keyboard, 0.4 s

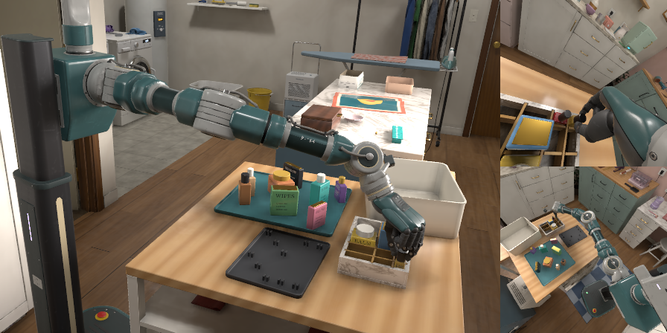R 352 538 882, 3 100 -3, 78 -4 -62, 5, tips 17 33 124, 16 61 125, 7 45 63, -10 43 56, -22 42 51. Base. Camera 618, 2 37 93, 100 -4 0

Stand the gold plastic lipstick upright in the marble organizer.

> z4 thumb 1 -12 3 index -1 14 4
